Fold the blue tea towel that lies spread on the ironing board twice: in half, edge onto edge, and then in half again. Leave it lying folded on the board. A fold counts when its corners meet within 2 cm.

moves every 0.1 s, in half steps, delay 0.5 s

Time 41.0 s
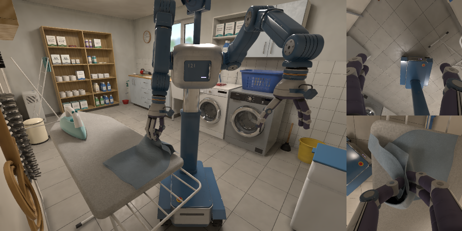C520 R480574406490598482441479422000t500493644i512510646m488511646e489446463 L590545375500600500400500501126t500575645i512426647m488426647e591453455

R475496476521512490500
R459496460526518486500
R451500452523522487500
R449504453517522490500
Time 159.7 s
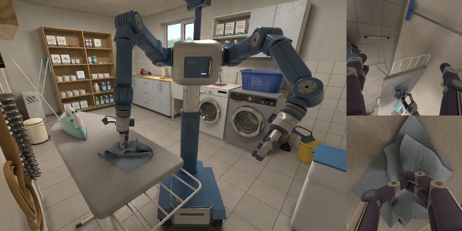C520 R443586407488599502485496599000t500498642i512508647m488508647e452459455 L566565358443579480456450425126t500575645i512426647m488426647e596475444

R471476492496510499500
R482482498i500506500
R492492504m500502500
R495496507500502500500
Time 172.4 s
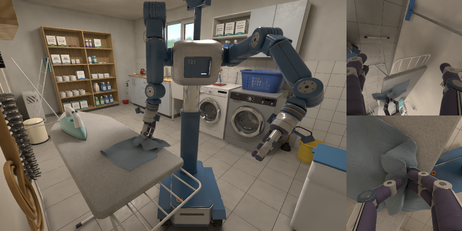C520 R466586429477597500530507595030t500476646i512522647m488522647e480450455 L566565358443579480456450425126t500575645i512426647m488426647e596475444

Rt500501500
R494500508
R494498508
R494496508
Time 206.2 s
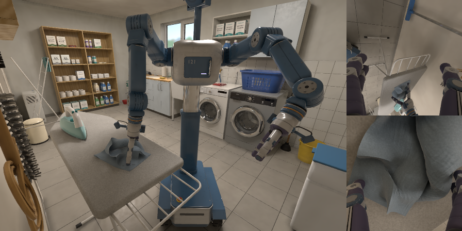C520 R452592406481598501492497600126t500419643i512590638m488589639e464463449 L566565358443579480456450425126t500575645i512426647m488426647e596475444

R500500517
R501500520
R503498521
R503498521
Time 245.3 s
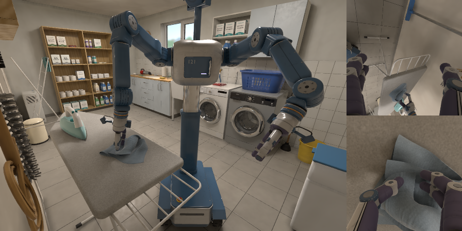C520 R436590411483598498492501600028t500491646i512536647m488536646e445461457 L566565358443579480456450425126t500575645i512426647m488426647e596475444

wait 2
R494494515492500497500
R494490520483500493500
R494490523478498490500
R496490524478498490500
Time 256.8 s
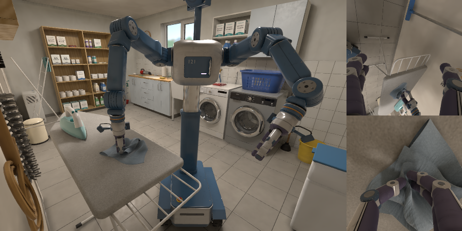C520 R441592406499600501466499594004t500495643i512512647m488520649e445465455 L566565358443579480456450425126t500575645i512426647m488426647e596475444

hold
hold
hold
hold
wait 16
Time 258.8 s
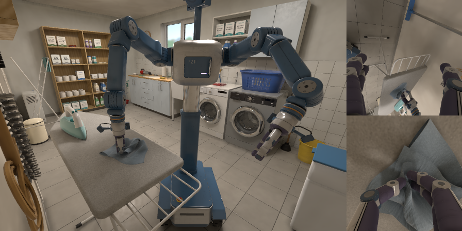C520 R441592406499600501466499594004t500495643i512512647m488520649e445465455 L566565358443579480456450425126t500575645i512426647m488426647e596475444

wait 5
R496500502
R496494502
hold
hold
hold
hold
Rt500505498i500496500m500495499
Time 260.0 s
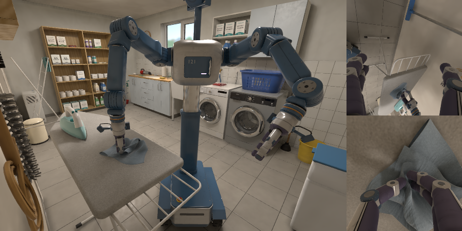C520 R441592406499600501466499594003t500495643i512512647m488517649e445464455 L566565358443579480456450425126t500575645i512426647m488426647e596475444

hold
Rt500505497
hold
hold
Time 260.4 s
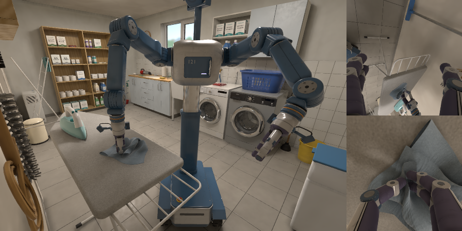C520 R441591406499600500466500594001t500495643i512512647m488513648e445464455 L566565358443579480456450425126t500575645i512426647m488426647e596475444

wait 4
R498484506500498507500
R501472506499494512500
R504466505500494514500
R504466505499494512500
R503478507500496507500
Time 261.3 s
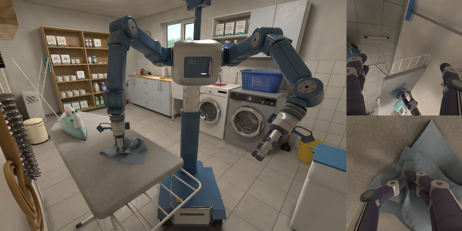C520 R441591406499600500466500594000t500495643i512511648m488512648e445464455 L566565358443579480456450425126t500575645i512426647m488426647e596475444

hold
hold
R494498508
hold
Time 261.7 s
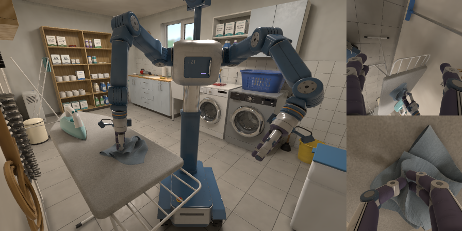C520 R442586405491600499462497593000t500495643i512511648m488512648e449459456 L566565358443579480456450425126t500575645i512426647m488426647e596475444

R500488507502496504500
R510472507503484507500
R517460504506474509500
R519458504506470509500
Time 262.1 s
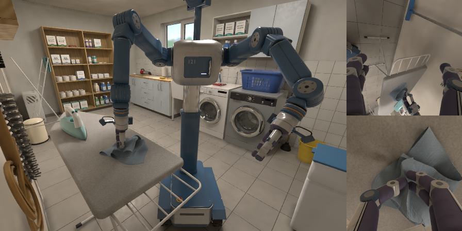C520 R442585405490600499461497592000t500495643i512511648m488512648e449458456 L565565358443579480456450425126t500575645i512426647m488426647e596475444

R522466503507470507500
R523476501507470507500
R524486500507470507500
R526492498505470506500
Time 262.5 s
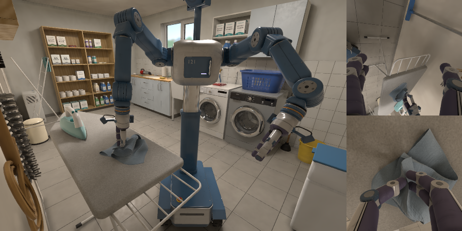C520 R444581405487599500453494588000t500495643i512511648m488512648e452455457 L565565358443579480456450425126t500575645i512426647m488426647e596475444

R526496498505470506500
R526498498507470505500
R526502498505470503500
R528508498505470503500
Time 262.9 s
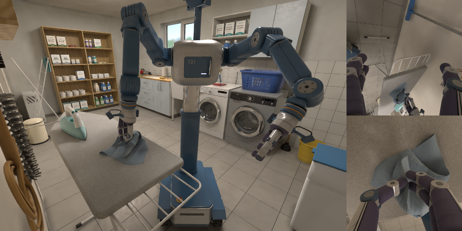C520 R449576404482598502435487575000t500495643i512511648m488513648e460451456 L566565358443579480456450425126t500575645i512426647m488426647e596475444

R530514499505470503500
R532520500505468503500
R532524500505470503500
R533526498505470503500
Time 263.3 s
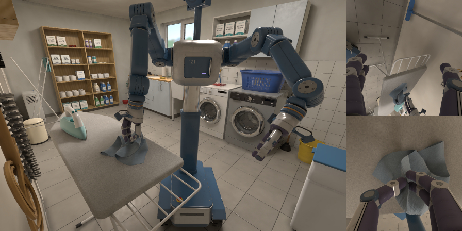C520 R455576402478598501421482558000t500495643i512511648m488513648e468452454 L566565358443579480456450425126t500575645i512426647m488426647e596475444

R527520499503474502500
R515510503
hold
R498498503500500500500
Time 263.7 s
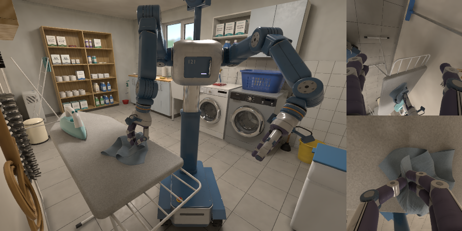C520 R462580401476597500411477539000t500495643i512511648m488513648e477455452 L566565358443579480456450425126t500575645i512426647m488426647e596475444

hold
hold
R493508507
R487520508498500499500
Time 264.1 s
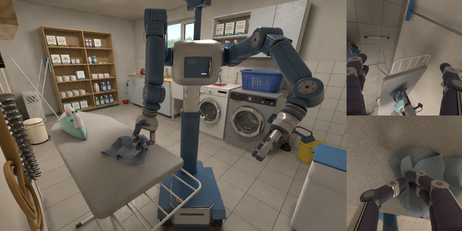C520 R466583401475597499407476527000t500495643i512511648m488513648e481457451 L566565358443579480456450425126t500575645i512426647m488426647e596475444

R483528508498500496500
R483524508
R488514507
hold
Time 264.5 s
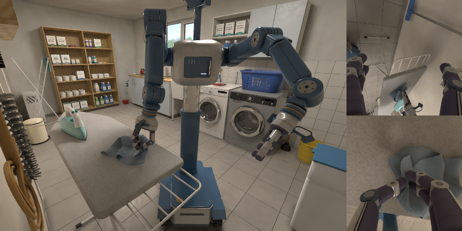C520 R465583401475597499407476527000t500495643i512511648m488513648e480457451 L566565358443579480456450425126t500575645i512426647m488426647e596475444

R499498504
hold
hold
Rt500485502i500507499m500507499
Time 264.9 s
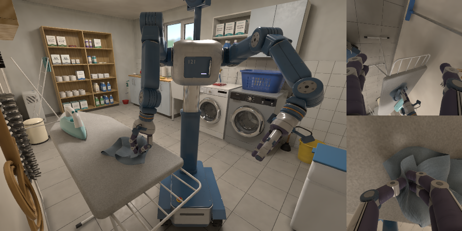C520 R462588401477597499406478527000t500495643i512511648m488512648e477461449 L565565358443579480456450425126t500575645i512426647m488426647e596475444

hold
Rt500485503i500507499m500507499
Rt500484501i500509499m500509499
Rt500484501i500510500m500509500
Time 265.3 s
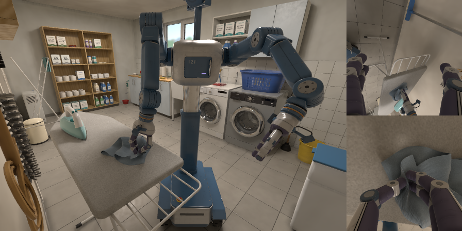C520 R463588401477597499406478527000t500495643i512511648m488512648e477461449 L566565358443579480456450425126t500575645i512426647m488426647e596475444

Ri500510500m500510500
Ri500511500m500510500
hold
hold
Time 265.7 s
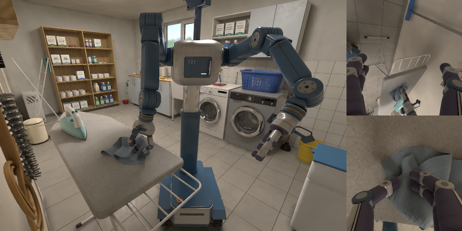C520 R463588401477597499406478527023t500479645i512518647m488520647e477461449 L566565358443579480456450425126t500575645i512426647m488426647e596475444

hold
hold
R494476505
R490454508
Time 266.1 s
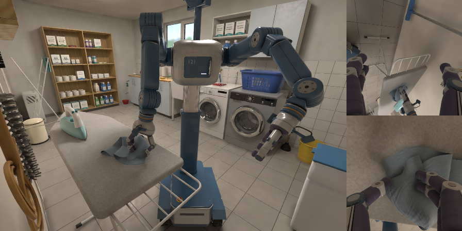C520 R463588401477597499406478527047t500467646i512530647m488531647e477461449 L566565358443579480456450425126t500575645i512426647m488426647e596475444

R483442510
R477444516500500500500
R469450520
R464456524499502497500
R460460526
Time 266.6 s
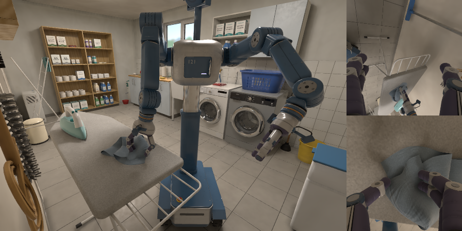C520 R462586401477597498406478527049t500466646i512532647m488533647e476457451 L566565358443579480456450425126t500575645i512426647m488426647e596475444

R456460528
R458460530
R461462529500500500500
R474474521
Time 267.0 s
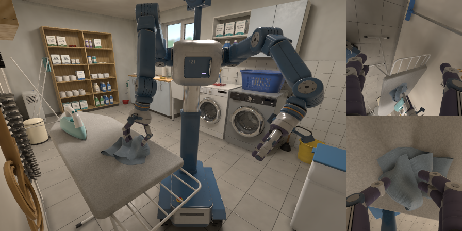C520 R458575404477597498406479527049t500466646i512532647m488533647e469449456 L566565358443579480456450425126t500575645i512426647m488426647e596475444

hold
hold
hold
hold
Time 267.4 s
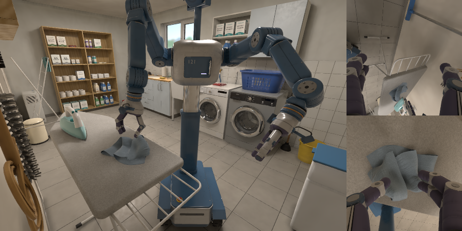C520 R450567408479598498406480528049t500466646i512532647m488533647e458442463 L565565358443579480456450425126t500575645i512426647m488426647e596475444

R495498504499500502500
R490498500496498502500
R484498492492494504500
R480496484488490504500
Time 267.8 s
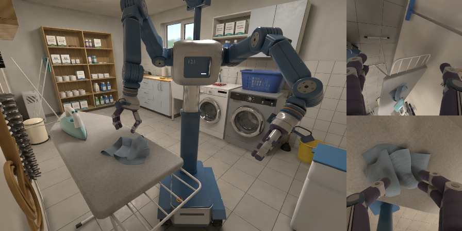C520 R448565410479598498406481528049t500466646i512532647m488533647e457442464 L565565358443579480456450425126t500575645i512426647m488426647e596475444

R476494474483488503500
R474494468479484503500
R474492460475480505500
R478488454473474504500
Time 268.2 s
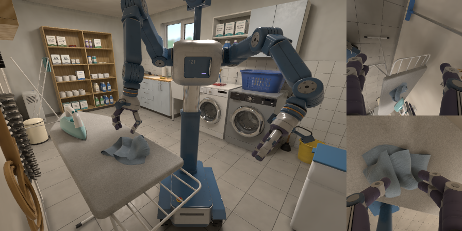C520 R447565409479598496406480527049t500466646i512532647m488533647e456442464 L566565358443579480456450425126t500575645i512426647m488426647e596475444

R484486448472470502500
R491482446468464500500
R501480445467460499500
R512478450470456499500
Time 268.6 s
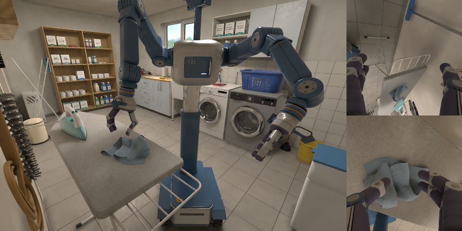C520 R443565401478596482404482519049t500466646i512532647m488533647e451443466 L566565358443579480456450425126t500575645i512426647m488426647e596475444

R521480459472450498500
R528480466473446496500
R529482476478446497500
R528486490482446498500
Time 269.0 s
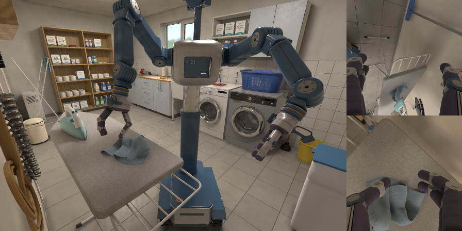C520 R441561387485590458401483500049t500466646i512532647m488533647e445445468 L566565358443579480456450425126t500575645i512426647m488426647e596475444

R525494510491444499500
R518502527499446502500
R506508541505448503500
R494514552513452506500
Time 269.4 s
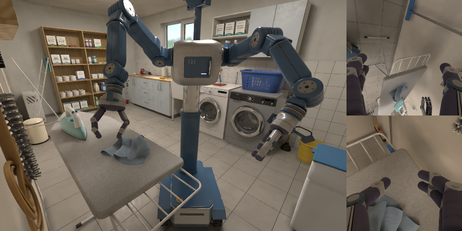C520 R445555374505580441407483469049t500466646i512532647m488533647e439447469 L566565358443579480456450425126t500575645i512426647m488426647e596475444

R480520564518454510500
R468522568520460514500
R460524572523462516500
R454522571525468517500
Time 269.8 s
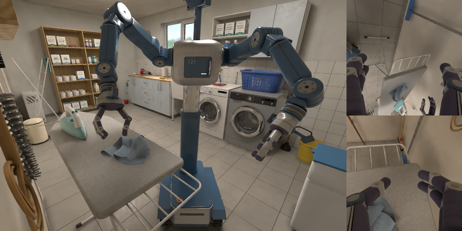C520 R450554376528577443425480437049t500466646i512532647m488533647e433450472 L565565358443579480456450425126t500575645i512426647m488426647e596475444

R452520567525474517500
R451516561522478517500
R456512554519482515500
R460508545517488514500
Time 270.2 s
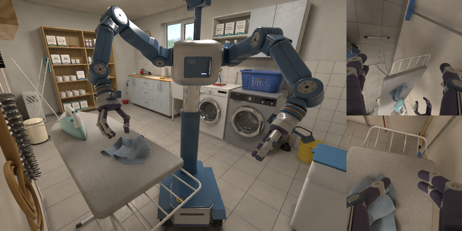C520 R448559387538585463450485415049t500466646i512532647m488533647e428453474 L566565358443579480456450425126t500575645i512426647m488426647e596475444

R468504536514492512500
R478502526509496508500
R488500518505498503500
hold
